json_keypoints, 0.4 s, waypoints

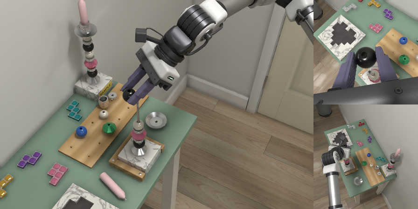R 754 212 282, 49 52 -70, 73 -68 0, 32. Camera 447 782 977, 26 -61 -75, -92 -40 1
{"arm": {"points": [695.8, 149.7, 365.8, 735.4, 229.8, 281.6, 773.3, 194.5, 281.8]}}

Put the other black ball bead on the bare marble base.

{"arm": {"points": [682.8, 141.4, 364.5, 724.5, 214.7, 276.2, 758.0, 183.6, 277.9]}}
